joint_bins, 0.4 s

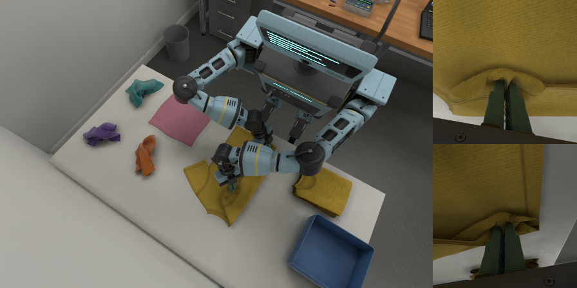R joints 115 26 -108 133 -120 48 25, 310 28 825, 0 53 -85, -100 0 0, 3. L joints 117 -9 -107 63 76 -93 -47, 560 -23 825, 23 39 -89, -86 51 0, 4. Torso joints 377. Base. Camera 830 57 1898, -35 -22 -91, -54 84 1

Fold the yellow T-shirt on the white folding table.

111 145 129 131 100 98 126 4 132 119 114 129 118 112 136 13 127 128 128 128
